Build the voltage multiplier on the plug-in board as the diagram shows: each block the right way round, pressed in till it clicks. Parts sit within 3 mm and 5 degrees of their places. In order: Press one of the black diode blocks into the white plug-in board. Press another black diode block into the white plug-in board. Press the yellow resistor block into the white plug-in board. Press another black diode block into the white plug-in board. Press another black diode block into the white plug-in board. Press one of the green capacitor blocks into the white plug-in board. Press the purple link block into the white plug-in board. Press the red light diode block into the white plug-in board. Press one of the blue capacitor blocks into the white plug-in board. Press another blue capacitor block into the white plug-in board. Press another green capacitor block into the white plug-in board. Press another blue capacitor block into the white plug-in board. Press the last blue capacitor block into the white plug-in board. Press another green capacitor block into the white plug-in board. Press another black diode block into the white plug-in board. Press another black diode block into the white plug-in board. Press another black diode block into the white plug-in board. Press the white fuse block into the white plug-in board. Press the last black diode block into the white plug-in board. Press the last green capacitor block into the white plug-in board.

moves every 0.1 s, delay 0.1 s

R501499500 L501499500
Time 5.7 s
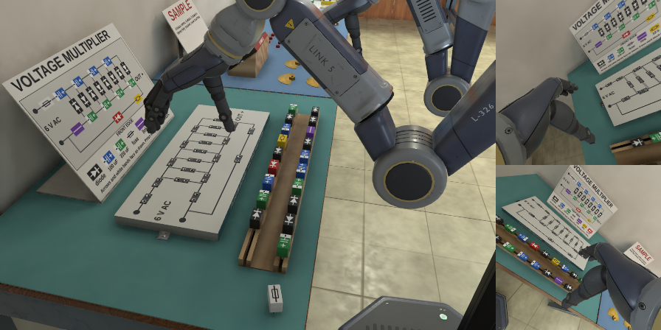C535 R548580476500600500401500515096t515488623i521606624m504606625r487607622l472604602e610594457 L478579395500600500599500485096t515512623i521394624m504394625r487393622l472396602e556580365

Lm500502500
Li498500500m500519499r500511501l500502501
R501500499 L501500499i496500500m500544485r500542494l502524507
Li495500500m501556462r502564467l506554496
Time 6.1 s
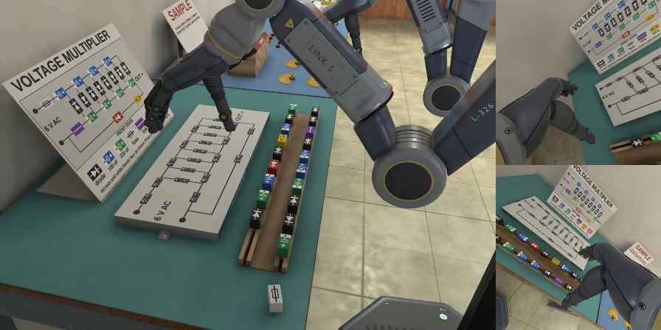C535 R548580476500600500401500515096t515488623i521606624m504606625r487607622l472604602e609594457 L478579395500600500599500485096t515512623i520394624m504405625r487400622l472397603e556580365

Lm502543456r503552448l507562468
Li498500500m502519468r502524454l504539454
Lr501504475l502512462
Lm501501494l500499485
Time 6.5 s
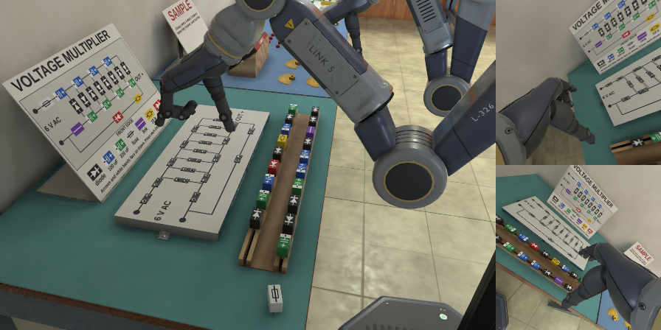C535 R548580476500600500401500515096t515488623i521606624m504606625r487607622l472604602e609594457 L478579395500600500599500485071t515512623i516396624m506456580r490460572l478462570e556580365

Lm500500495r500500498l501500495
Rm500498500 Lr500500498
Ri498500500m500481499r500489501l500498501
Ri496500500m500456485r500458494l502476507 Ll500500499
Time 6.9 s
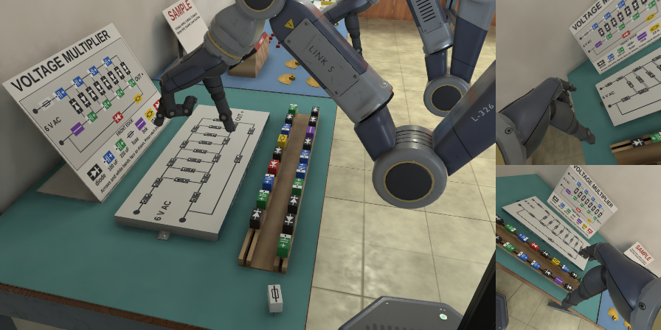C535 R548580476500600500401500515096t515488623i521606624m504605625r487606622l472604602e609594457 L478579395500600500599500485072t515512623i516395624m506456575r490460567l479461561e556580365

Ri495500500m502444462r502436467l506446496 Ll500500499
Rm502457456r503448447l507438468
Ri498500500m502481468r502477454l504461454
Rr501496475l502488462
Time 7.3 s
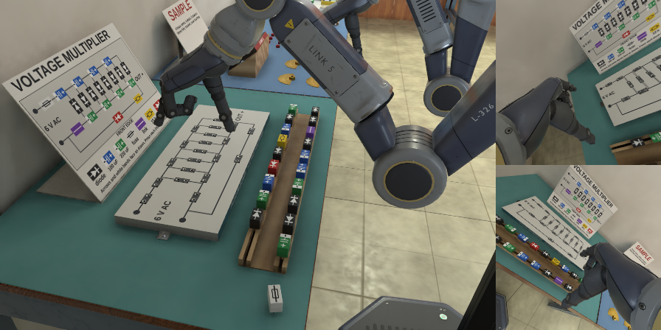C535 R548580476500600500401500515072t515488623i516604624m506545586r490540581l478542588e609594457 L478579395500600500599500485072t515512623i516395624m506456574r490460566l479461560e556580365

Rm500499494r500500493l500501485
Rm500500495r500500498l501500495
Rr500500498 B504497499
B513491496
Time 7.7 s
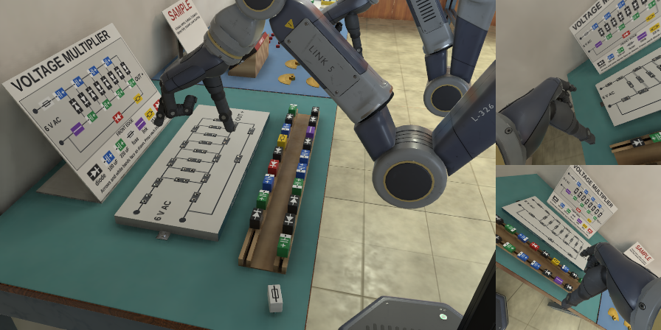C535 R548580476500600500401500515072t515488623i516605624m506544575r490540567l479539562e609594457 L478579395500600500599500484072t515512623i516395624m506456574r490460566l479461560e556580365

Rl500500499 B525483492
Rl500500499 B535475488
B543470485
B546467484
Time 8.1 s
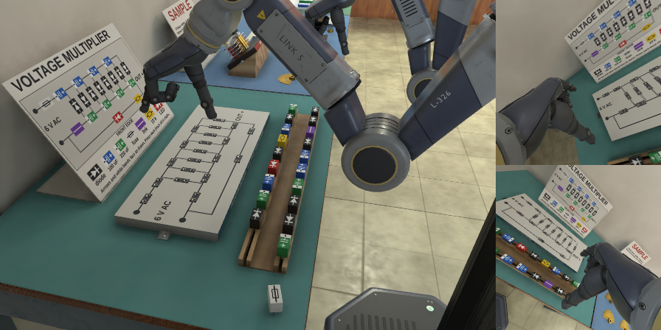C535 R540580488500600500402500518072t515488623i516605624m506544574r490540566l479539560e602594466 L468579409500600500598500482072t515512623i516395624m506456574r490460566l479461560e546580375

B545468485
B541471487
B533477489
B522484492
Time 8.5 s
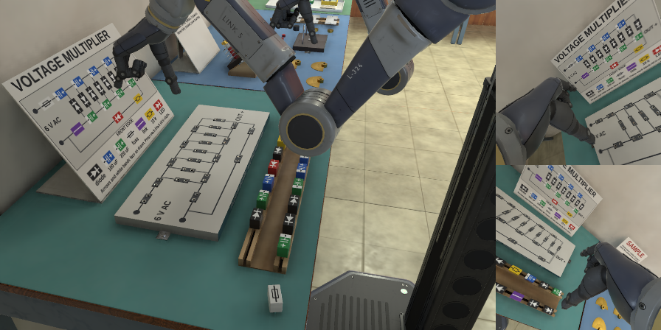C535 R526581510500600500403500523072t515488623i516605624m506544574r490540566l479539560e587594484 L450580434500600499597499477072t515512623i516395624m506456574r490460566l479461560e528580396

B510493496
hold
R503498496
hold
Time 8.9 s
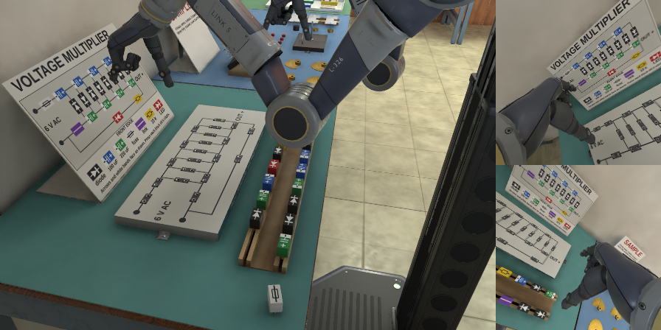C535 R524580514500600500403500524072t515488623i516605624m506544574r490540566l479539560e584594489 L448579439500600500597500476072t515512623i516395624m506456574r490460566l479461560e522580402

hold
hold
hold
hold
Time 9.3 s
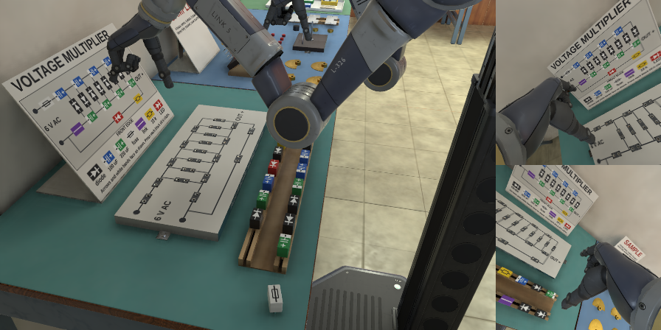C535 R524581514500600500403500524072t515488623i516605624m506544574r490540566l479539560e584594489 L447580439501600500597499476072t515512623i516395624m506456574r490460566l479461560e522580402

hold
hold
R502507498t500502501i500498501
R502517497t500510501i499490501
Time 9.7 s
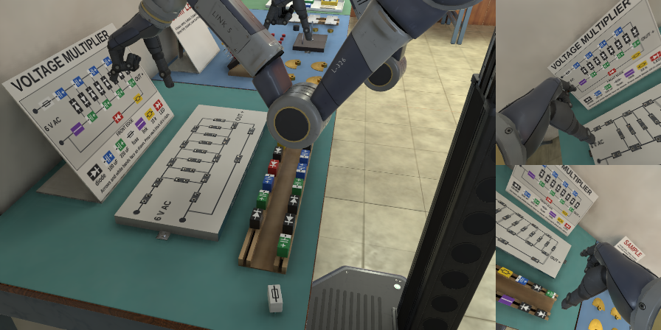C535 R524581514500600500403500524072t515488623i516605624m506544574r490540566l479539560e584594489 L448579439500600500597500476072t515512623i516395624m506456574r490460566l479461560e522580402

R504529494t500512501i499489501
R506539491t500514501i500487501
R507546490i500487500
R507549490t500504499i500487500
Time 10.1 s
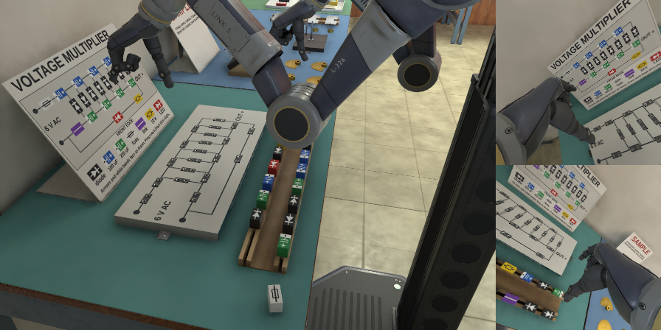C535 R526595511501600500403501524051t515502627i515592625m506544574r490540566l479539560e604592486 L448579439500600500597500476072t515512623i516395624m506456574r490460566l479461560e522580402

R506550489t500502498i500489500
R506550489t500508499i500488500
R506546490t500511500i500495500
R505540492t500511500i500495500
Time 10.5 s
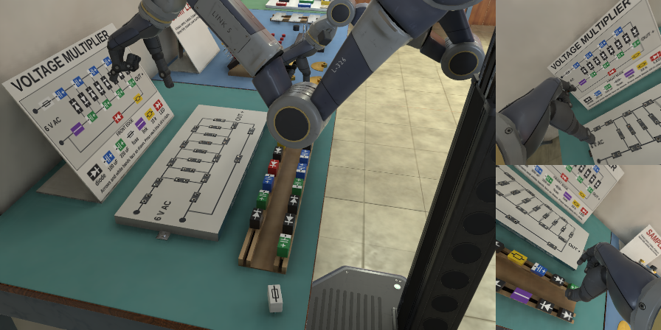C535 R528617506501600500403501524037t515508624i515576626m506544574r490540566l479539560e626584485 L448579439500600500597500476072t515512623i516395624m506456574r490460566l479461560e522580402

R504529494t500511500i500497500
R503518496t500501500i500495500
R502508498t501512498i502483497m500500498r500501498l500500498
R501502499t500503500i500499500m501500500r500501500l501500500
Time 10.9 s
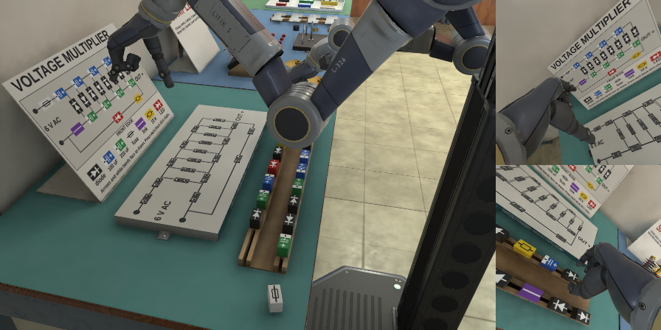C535 R530629504500600500403500524025t515518624i515572625m506544574r490540566l479539560e631581485 L448579439500600500597500476072t515512623i516395624m506456574r490460566l479461560e522580402

R501500499t501512498i501491498m500500499r500500499l500500499
Rt499498501i498508501m500500501r500500501l500500501
Ri499505501
Ri499507501r500500501
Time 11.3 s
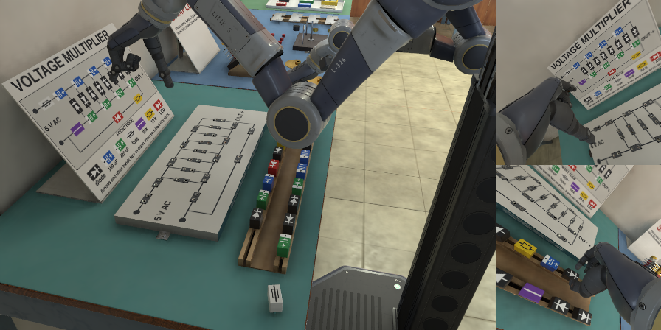C535 R530629504500600500403500524015t516525624i516567625m506544573r490540565l478539559e632580485 L448579439500600500597500476072t515512623i516395624m506456574r490460566l479461560e522580402

hold
R501499500
hold
R501499499
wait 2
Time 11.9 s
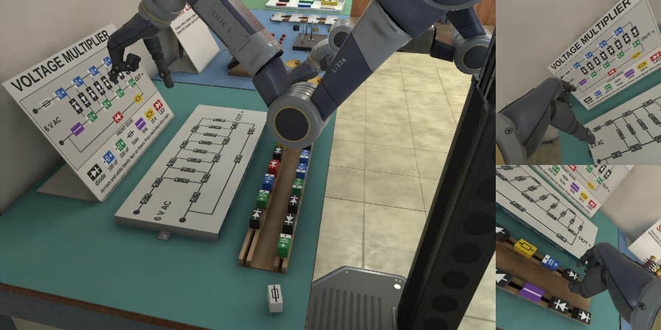C535 R530629504500600500403500524021t515522625i515572625m506544574r490540566l478539560e632580485 L448579439500600500597500476072t515512623i516395624m506456574r490460566l479461560e522580402

R501506501t500507500i500495500 L508504496t500492501i499508501
R500512502 L516510491t500488501i499511501
R500513501 L527517485t500487501i500512501
R501512500501500501500t500505500i500495500 L537523480t500488500i500513500
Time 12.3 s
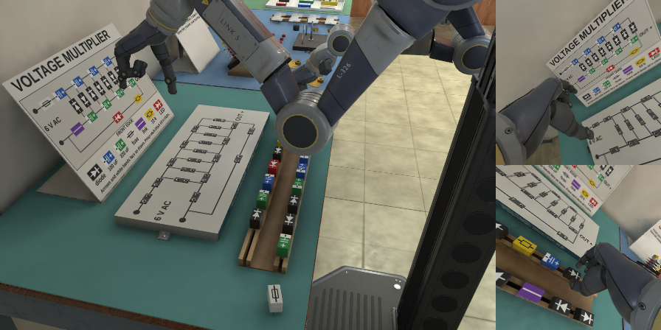C535 R529632505500600500403500524014t515527625i515568625m506543574r490540566l478539560e631580485 L452583436500600500597500476058t515503624i515404625m506456574r490460566l479461560e525582401

R501508499t500505500i500495500 L543527477t500487500i500513500
R501504499t500505500i500495500 L545529476t500487500i500513500
Rt500505500i500495500 L545530475500500500500t500487500i500513500
Rt500503499i500497499 L545530475t500489500i500510500
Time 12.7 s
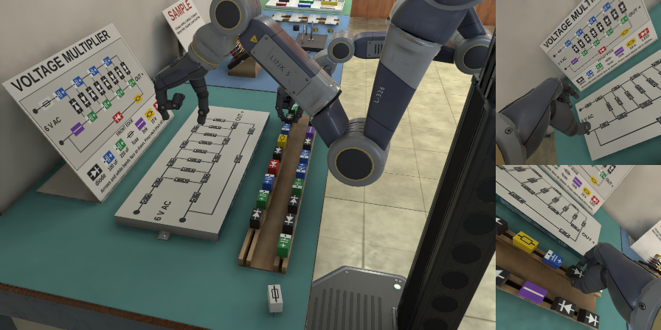C535 R530635505500600501403499524007t515531625i515564626m506543574r490540566l478539560e632580484 L471595426500600500597500476035t515488624i515419625m506456574r490460566l479461560e546592393

Rt501508497i501492497m500500498r500500498l501500498 L545530475t500492500i500505500
R501499500t501513495i502488495m500500497r500500497 L545530475t500499500i500503500
R501489500t501514495i502487496l501500497 L545530476t500498500
R500478500500501500500m500500497r500500497l501500497 L545531476i500504500
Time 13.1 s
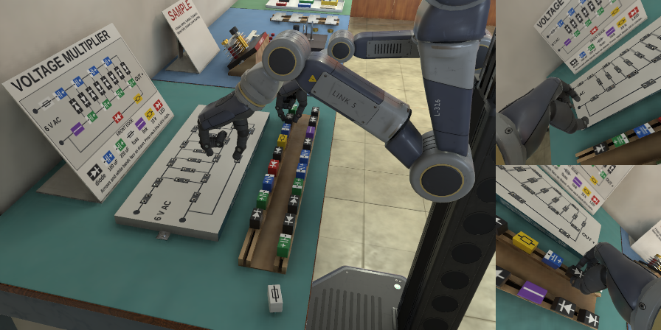C535 R530635505500600501403500524006t515532624i515562625m506544572r490540564l479539558e632580484 L491609415500600500597500476023t515480624i515427625m506456574r490460566l479461560e577593384

R494473500500506500500m500500497r500500497 L546531475i500501500
R487474500500512500500m500500497l501500498 L545530475t500496499i500504499
R477481501500522500500m500500497r500500497l500500498 L541527478t500499500i500499500
R467488502500530500500 L536524481
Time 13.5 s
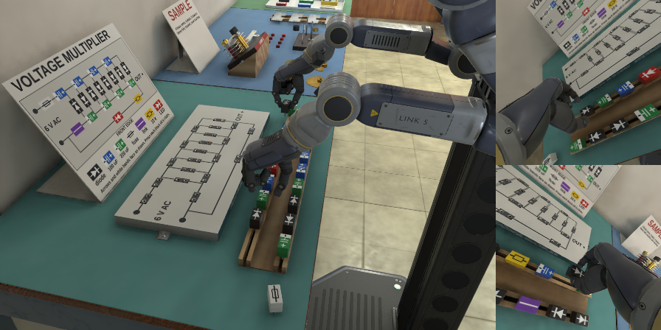C535 R526624505500600500407500537005t515533624i515563625m506544569r490540561l479539555e628583483 L510622404500600500597500476019t515477624i515430625m506456574r490460566l479461560e608579378

R461494504500535499500m500500497r500501497l500500498 L526518486
R459498504500538499500 L516512491t500501500
R458500504500539500500t501512497m500500497r500501498l500501498 L507506496
R458500504500538501500
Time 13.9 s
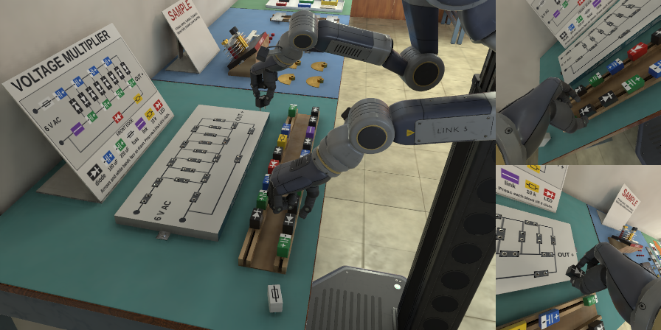C535 R508622506501600500440500580005t515533624i515563625m506544565r490541558l479539553e604592488 L521629398500600500597500476021t515478624i515428625m506456574r490460566l479461560e620567374

R459499503500538500500 L501500500
R460499503500538500500m500501498r499501499l500501499
R463504503500535500500e434483498
R468511502500530500500
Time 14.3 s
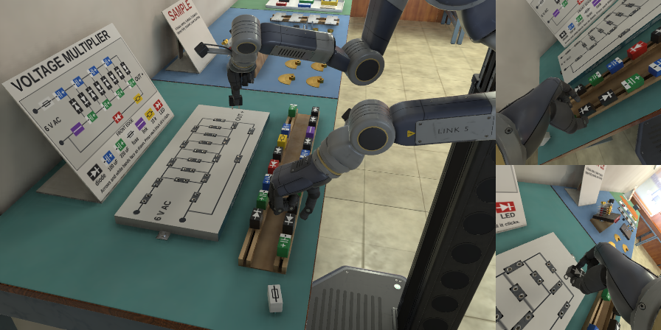C535 R490622508500600501494499600006t515533624i515563625m507544563r490542557l478540551e570591495 L520629398500600500597500476021t515478624i515428625m506456574r490460566l479461560e621566374

R477515500500522501500r500502499l500501499
R486515501500514501500
R495512501500507500500
R500507500
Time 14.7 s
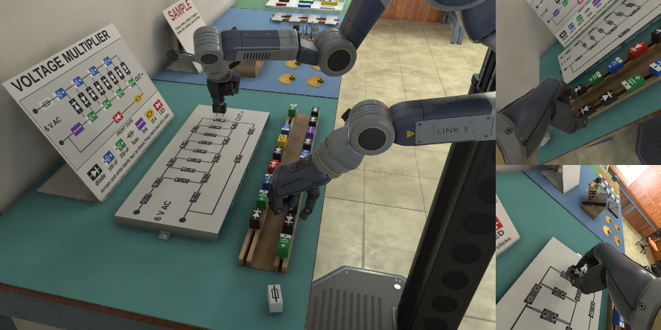C535 R481629509501600501523499597006t515533624i515563625m507545562r490543556l478542550e552584492 L520629398500600500597500476021t515478624i515428625m506456574r490460566l479461560e621566374

R501503500
hold
hold
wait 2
R500500500
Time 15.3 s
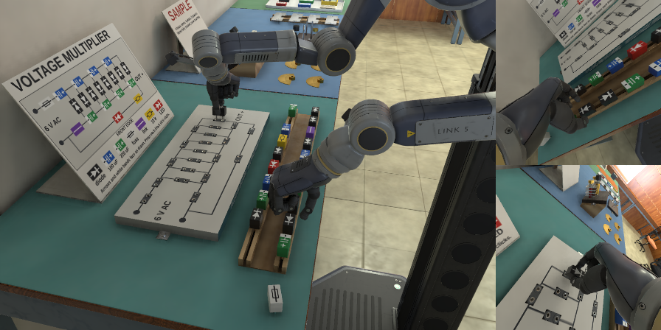C535 R481630508501600501524499597006t515533624i515563625m507545562r490543556l478542550e551584492 L520629398500600500597500476021t515478624i515428625m506456574r490460566l479461560e621566374

R500501499501500500500
R500503499
R501505500
R501505500
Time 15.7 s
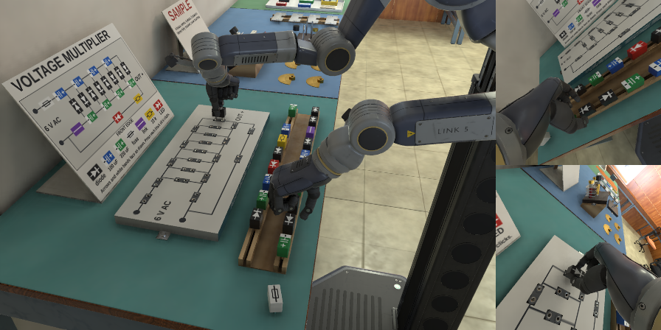C535 R480631508501600502524498597006t515533624i515563625m507545562r490543556l478542550e551584492 L520629398500600500597500476021t515478624i515428625m506456574r490460566l479461560e621566374

R501505500
R501505500
R501505500
R501504500
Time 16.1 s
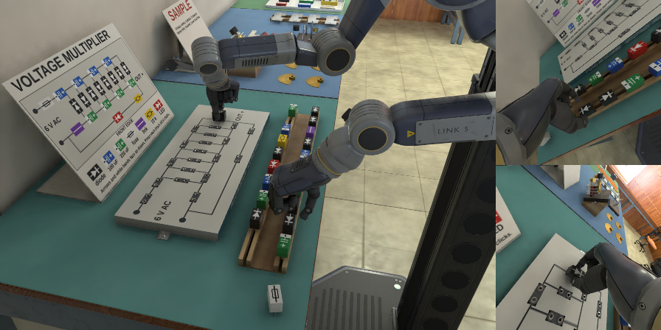C535 R480634508501600502524498597006t515533624i515563625m507545562r490543556l478542550e551584491 L520629398500600500597500476021t515478624i515428625m506456574r490460566l479461560e621566374

R501503500
hold
hold
R501501500t502509497i502490497 L500506501t500496500i500504500
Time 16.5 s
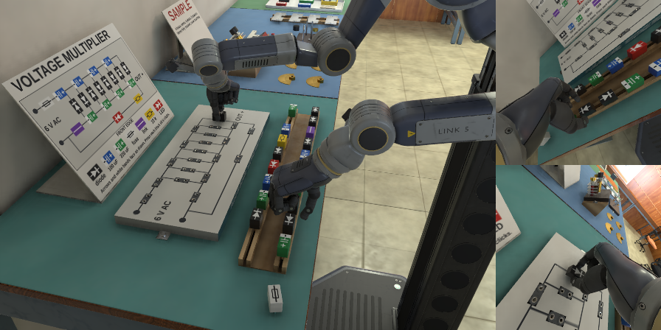C535 R480635508501600502524498597006t515533624i515563625m507545562r490543556l478542550e551584491 L521629398500600500597500476021t515478624i515428625m506456574r490460566l479461560e621566374

R501500500t501503499i501497499 L500513502t500495500
Rt500499500i500501500 L500514501i500505500
R501497500t500498500i500502500 L501511500t500496500i500505500
R501489500t500497500i500503500 L501508500t500496500i500505500
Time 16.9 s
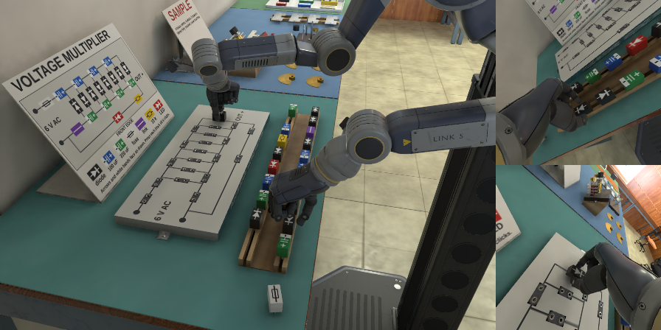C535 R480634508501600502524498597008t515532624i515564625m507545562r490543556l478542550e551584491 L520634399500600500597500476014t515474624i515432625m506456574r490460566l479461560e620567374

R502481500t500496500i500504500 L501504500i500505500
R506479497499495501500t500491500i499508500m500499505r500498504l501498502 L501501500t500496500i500505500
R512482492499488500500i499505500m500499506r500499503l501498505 Lt500496500i500505500
R522488484500478500500i500503500m500501507r500498507 Lt500501500i500501500
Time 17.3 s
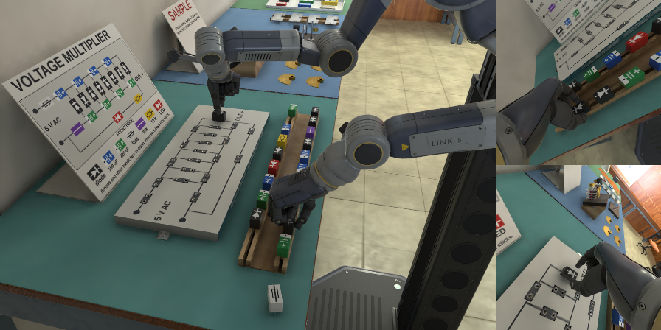C535 R482627507500600501518499598017t515525624i515570625m507544565r490542557l478540551e553585492 L520636399500600500597500476008t515470624i516437626m506456574r490460566l479461560e619568374

R530493478500469500500m500500506r500499504l500499506 L501498500t500496499i501506498m500500499l500500499
R534497475499465500500m500500505 L501488500t501490497i502510496m500500497r500500497l501500497
R536499473499463500500m500499504r500500502l500500504 L500478501500501500500t501486496i502513496
R537500472499462500500r500500502 L495473506500505500500t501486496i501511496m500500497r500500497
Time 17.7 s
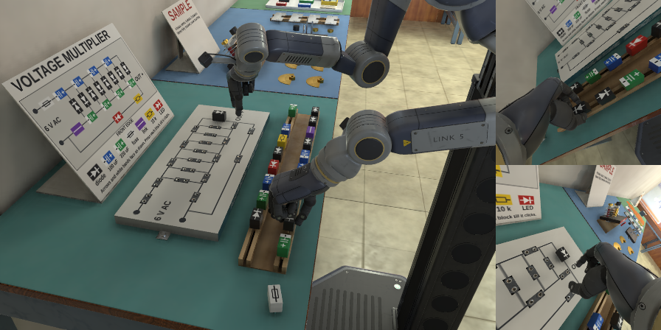C535 R495624497500600500471500596021t515522624i515572625m507544572r490541562l478539558e572592493 L520632399500600500597500476007t515470624i516440625m506456572r490460565l479461558e620567374

R536500472500462500500r500500502 L489474513500510500500t501486496i501512496m500500497r500500497l501500497
R536503473500462500500r500500502 L479480524500518500500m500500497
R535506473500462500500 L470488533500525500500m500500497r500500497
R532508475500465500500r500499501 L465495538500529500500m500500497r500500497l500500498
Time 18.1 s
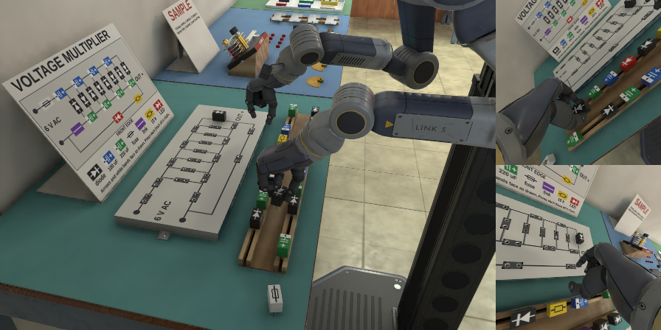C535 R511625485501600500423501563021t515522624i515572625m507544574r490541565l478539560e601593491 L513622407500600500590500456006t515469624i516440625m506456569r490460561l479461555e612574370

R528508479500470500500r500499501 L463498541500531500500
R521507485499478500500 L463499542500532500500m500500497r500499497l500499498
R514506491499486500500 L463499542500532500500
R507503496500493501500 L463499542500532500500m500500497l500499499
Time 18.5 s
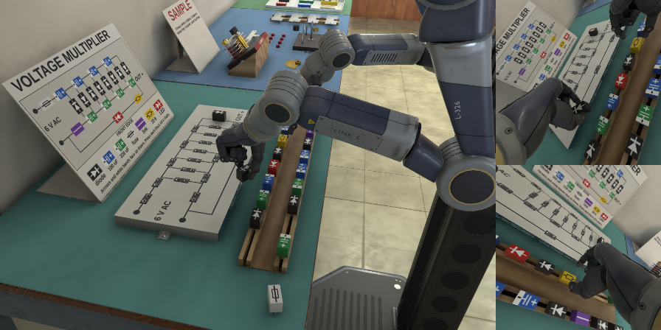C535 R521628476501600500404501527021t515522624i515572625m507544574r490540566l478539560e621587491 L497622425500600500559500419006t515469624i516440625m506456566r490460558l479460553e583591377

R502501499 L462499542500532500500
L462499542501532501500m500499498r499499499l500499499
L463499540501532501500
L467504537500529501500
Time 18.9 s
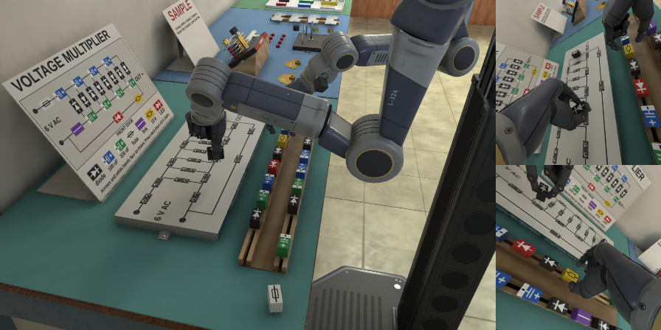C535 R522629476500600500403500524021t515522624i515572625m507544574r490540566l478539560e623586492 L480622444501600500513500401007t515469624i516440625m506455563r490459557l478459552e554593397

L471510532500525501500r500498499l500499499
L479515523500518501500
L488515514500511501500
L495512506501505501500
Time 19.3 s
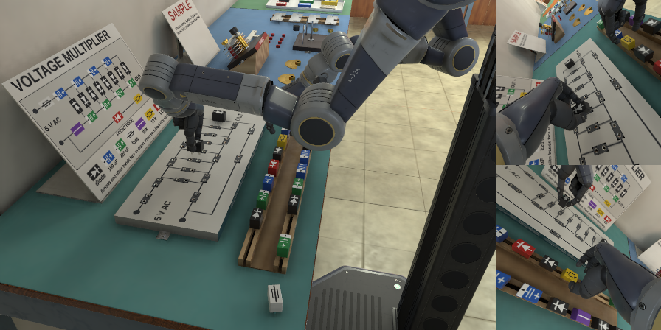C535 R522629476500600500403500524021t515522624i515572625m507544574r490540566l478539560e623585492 L469627457501600499479500402007t515469624i516440625m506455563r490457556l478458551e532584408

L499507501
L501503499500500500500
L501501499
hold
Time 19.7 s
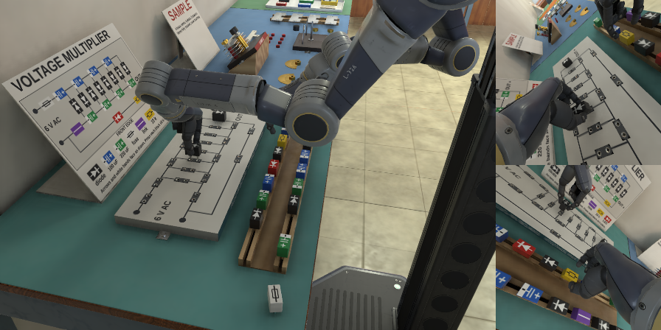C535 R522629476500600500403500524021t515522624i515572625m507544574r490540566l478539560e623585492 L468630457501600500476500403007t515469624i516440625m506455563r490457556l478458551e529582409

hold
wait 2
L502499500
hold
hold
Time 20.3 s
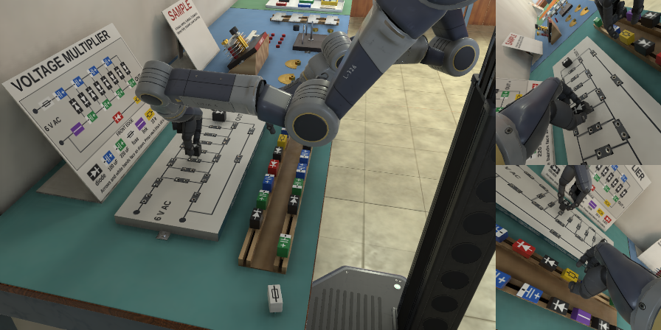C535 R522629476500600500403500524021t515522624i515572625m507544574r490540566l478539560e623586492 L468630457501600500476500403007t515469624i516440625m506455563r490457556l478458551e530582409

L501499499
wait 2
L501500500
L501500501500499501500
L501502501
L501504500499499500500
L501505500
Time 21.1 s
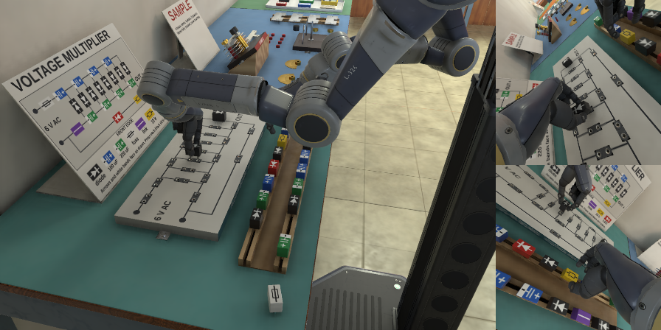C535 R522629476500600500403500524021t515522624i515572625m507544574r490540566l478539560e623586492 L468631458500600500477500403007t515469624i516440625m506455563r490457556l478458551e530583409

L500504500
L501504500
L501505499
L501505499
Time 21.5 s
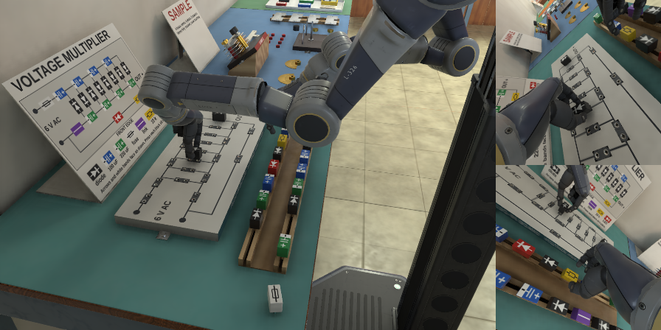C535 R522629476500600500403500524021t515522624i515572625m507544574r490540566l478539560e623586492 L468633458500600499478499403007t515469624i516440625m506455563r490457556l478458551e530583409

L501504499
L501503500
hold
L501501499
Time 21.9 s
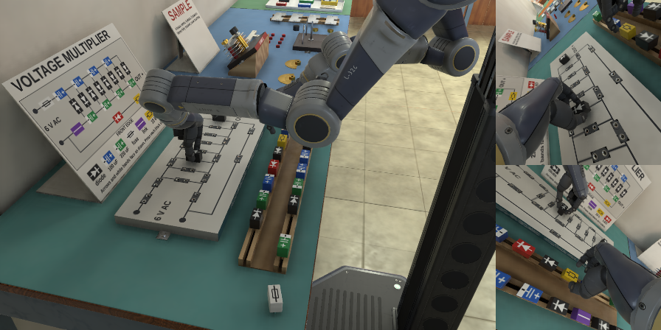C535 R522629476500600500403500524021t515522624i515572625m507544574r490540566l478539560e623585492 L468635458500600499478499402007t515469624i516440625m506455563r490457556l478458551e530583409

hold
hold
R501506499t501505500i500495500 L501500499t501493498i501506498
R501512499 L501499499t499500500i500501500
R501513499500500499500t500504500 L501498499t500502500i500499500
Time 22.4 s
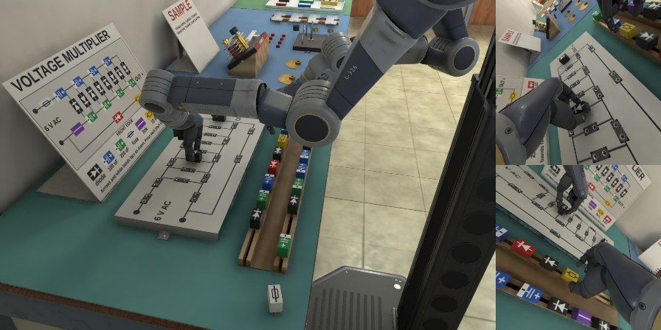C535 R522630476500600500403500524020t515522624i515571625m507544574r490540566l478539560e623585492 L468635458500600499478499402007t515469624i515439625m506455563r490457556l478458551e530583409

R501511499t500504500i500495500 L501496500t500503500i500498500
R501507499i500495500 L501488500t500504500i500497500
R501503500t500504500i500495500 L502480499t500507500i500492500m500500502r500501502l500501501
R501501500t500504500i500495500 L506479493501494500500i500492500m500500504r500503503l501503503
